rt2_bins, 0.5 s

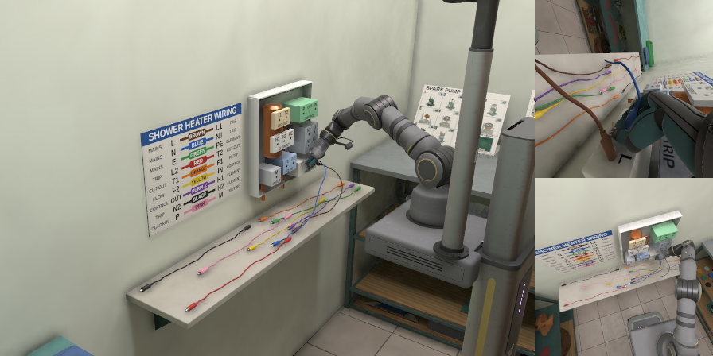R 588 -127 142, 49 10 -87, -20 98 0, 0, tips 18 35 90, 16 42 91, 5 38 52. Base. Camera -471 1410 835, 59 -72 -37, -77 -63 1

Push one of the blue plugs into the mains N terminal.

0 126 128 130 128 129 131 253 128 128 128 128 128 128 128 128 128 128 128 128
